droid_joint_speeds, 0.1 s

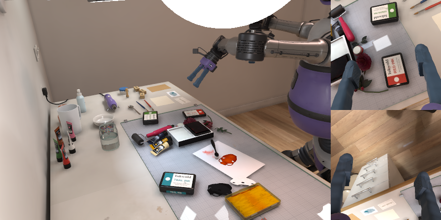R joints 99 29 -80 116 -76 99 -91, 369 -90 228, 0 0 -100, 0 100 0, 100. L joints 99 29 -102 96 -124 89 102, 611 195 178, 56 36 -74, 54 -84 0, 90. Torso joints 160. Camera 278 1313 543, 37 -84 -40, -92 -38 -6

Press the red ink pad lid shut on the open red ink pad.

[0.06, -0.01, 0.00, -0.03, 0.06, 0.01, -0.01, 0.00, 0.06, -0.01, -0.03, -0.01, 0.06, -0.01, -0.01, 0.10, -0.091]
